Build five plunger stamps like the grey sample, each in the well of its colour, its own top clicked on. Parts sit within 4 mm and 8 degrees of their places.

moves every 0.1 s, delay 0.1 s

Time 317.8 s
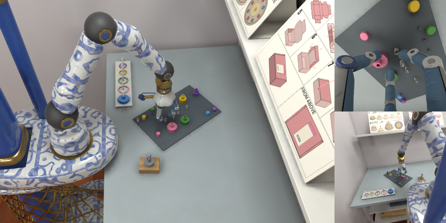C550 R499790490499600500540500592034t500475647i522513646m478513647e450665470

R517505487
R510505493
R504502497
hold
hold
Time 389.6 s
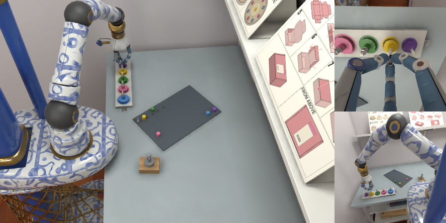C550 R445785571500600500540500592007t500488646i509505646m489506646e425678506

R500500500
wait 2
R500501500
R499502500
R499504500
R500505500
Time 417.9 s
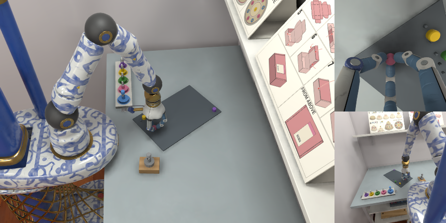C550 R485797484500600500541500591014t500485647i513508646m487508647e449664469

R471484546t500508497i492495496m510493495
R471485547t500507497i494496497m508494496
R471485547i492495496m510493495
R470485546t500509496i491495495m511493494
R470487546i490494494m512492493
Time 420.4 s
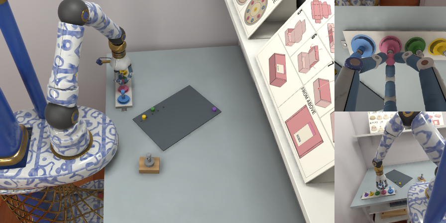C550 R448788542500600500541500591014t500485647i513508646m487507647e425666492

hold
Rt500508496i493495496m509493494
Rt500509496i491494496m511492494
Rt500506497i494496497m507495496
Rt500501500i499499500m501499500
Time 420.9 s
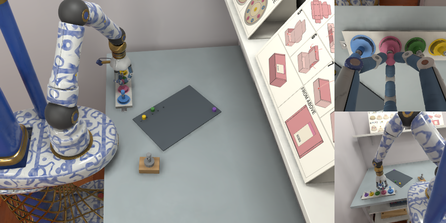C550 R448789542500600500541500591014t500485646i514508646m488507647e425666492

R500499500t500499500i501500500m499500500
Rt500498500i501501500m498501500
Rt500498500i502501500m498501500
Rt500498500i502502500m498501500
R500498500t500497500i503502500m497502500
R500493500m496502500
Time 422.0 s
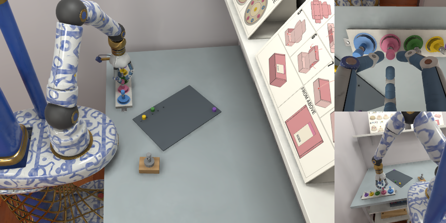C550 R448784542500600500541500591026t500479647i518511646m482511647e425665489

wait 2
R499500500t500504500i497498500m504498500
R498501500t500505500
Rt500505500i496498500
R499501500t500505500i496498500m504497500
R500501500t500505500i496498500m504497500
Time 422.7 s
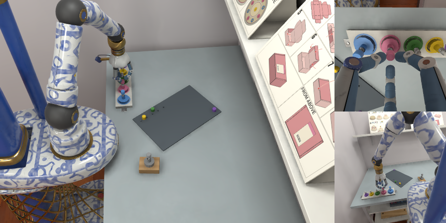C550 R448784542500600500541500591019t500483647i516509646m485509647e424665490

R500502500t500505500i496498500m504497500
Rt500505500i496498500m505498500
R500501500t500505500i496498500m505498500
R500502500t500505500i496497500m505498500
R500504500t500505500i496497500m505497500
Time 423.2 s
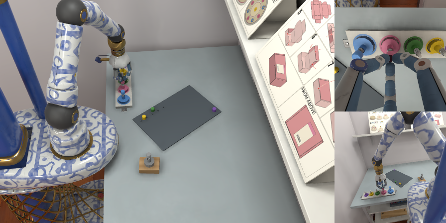C550 R448785542500600500541500591005t500491647i510506646m491506647e425665490

R500507499i496497500m505497500
R500510499t500502499i495497500
R499513500t500508496i492495495m507495495
R499514500i491495494m507495495
R500514499t500510496
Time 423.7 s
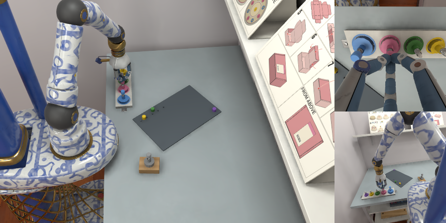C550 R448786542501600501541499591000t500492648i508504648m495503647e425665491

R500513500
R500507500
R500502500
R500497501
R500493500t500507496
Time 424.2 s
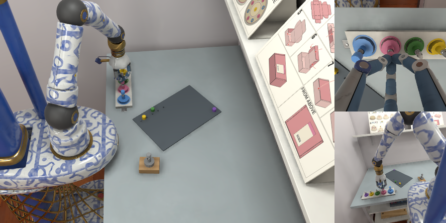C550 R448786542500600500541500591000t500494647i508506647m495505646e425665490

R500493500t500507496i491494495m507494496
Rt500508496i490494495m509493495
Rt500509495i489493494m510492494
Rt500510494i488493493m511492493
R501500499
R503497497500502500500t500503497i495497496m504496496
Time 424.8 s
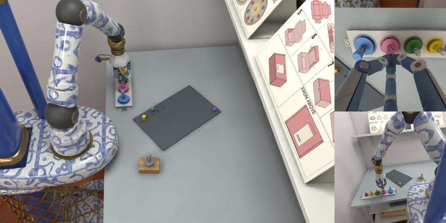C550 R448784542500600500541500591000t500494647i507504647m495505647e424664489

R507495494500504500500t500489499i507504498m491503499
R514497488500509500500t500482499i516509500m483509500
R521501481500515500500t500481500m483509501
R526505477500518500500
R527508476500518500500
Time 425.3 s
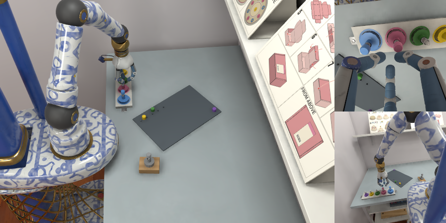C550 R453783537500600500553500585025t500479646i518510646m483510646e426663487

R528510476500518500500e508502501
R528511476500518500500i501501500e509503502
R527511476499518500500e512504501
R527512475499518499500
R527512476500518499500
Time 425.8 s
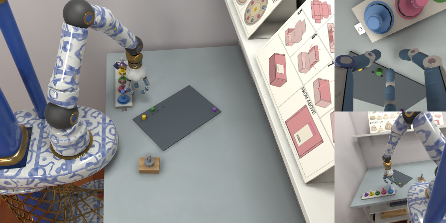C550 R467788526499600500576500566037t500473647i523513647m477513647e432665487

R526512476500518500500
R525512478500517500500
R522511481500514500500
R515509487500510499500
R508507492500506499500
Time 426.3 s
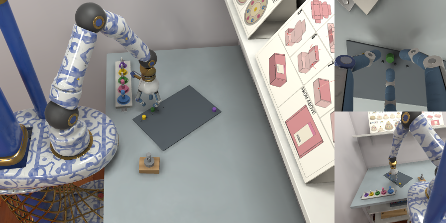C550 R482795513499600500593501536038t500473647i523514647m477513647e440668487

R503503497
hold
R500500500
hold
R500501500t500503500i497498500m503499500
R499506501t500505500i495497500m504497500
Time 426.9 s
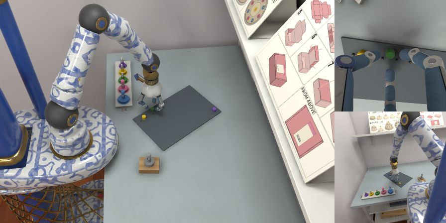C550 R484797511500600500595500531038t500473647i523514647m477513647e442669487

R499512502m504497500
R499513501t500505500i495497500m504497500
R500510500t500505500i495497500m505498500
R500506500t500505500i495497500m505498500
Rt500505500i495497500m505498500
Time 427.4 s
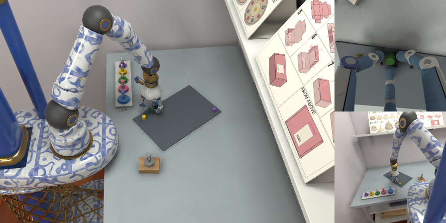C550 R484802511500600500595500531024t500480647i517510647m482510647e444672489

Rt500505500i495497500m505497500
Rt500505500i495497500m505497500
Rt500502499i497498498m503498498
Rt500504497i493496495m507496495
Rt500508495i489493493m511493493
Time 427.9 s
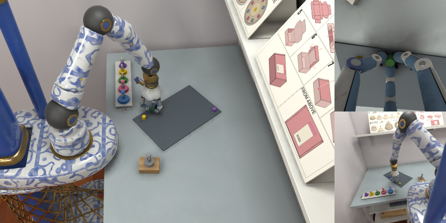C550 R484802511500600500595500531016t500484647i513508648m486509648e445672490

hold
R499499500t500509496
R498494502500499500500
R495489507500497500500
R487484516500492500500
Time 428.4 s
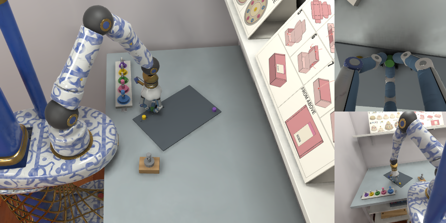C550 R483802512500600500595500532014t500485646i512507646m487508646e444672489

R479481525500487500500
R474480533500483500500
R472481536500481500500
R471482537500480500500
R470484537500480501500
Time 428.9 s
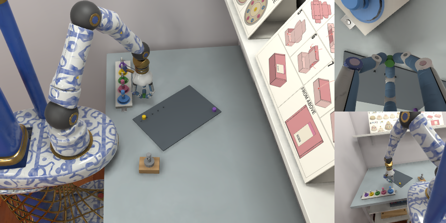C550 R472792525501600500584499554014t500485646i512507646m487508646e434667490

R470485538500481501500
R470487538500481500500
R470489537500481500500
R470491536500481501500
R474496533500483501500e490507513
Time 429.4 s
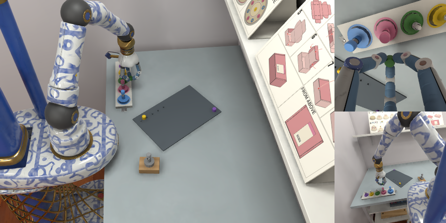C550 R458785543501600500563500578014t500485646i512507646m487508646e427667493

R478501527501486500500
R486506518501491500500
R493508508500496500500
hold
R500502500501499500500
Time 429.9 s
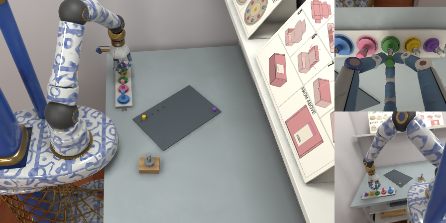C550 R446785557500600499541500591014t500485646i512507646m487508646e423671499

hold
hold
hold
R500501500
R499502499
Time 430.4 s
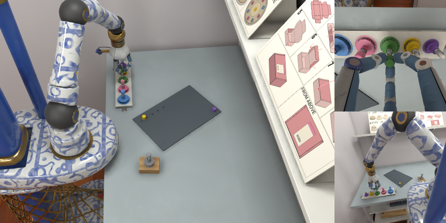C550 R446786557500600500540500591014t500485646i512507646m487508646e424671499

R499504500
R500505500
R500506500
R500505499
R500504500
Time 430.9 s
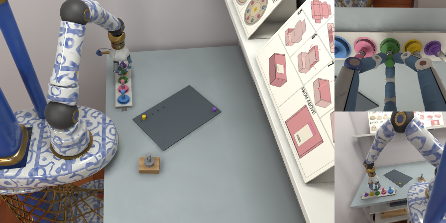C550 R446789557500600500541500591014t500485646i512507646m487508646e424672500

R500503500
R500501500
hold
hold
Rt500505498i494496497m507496497
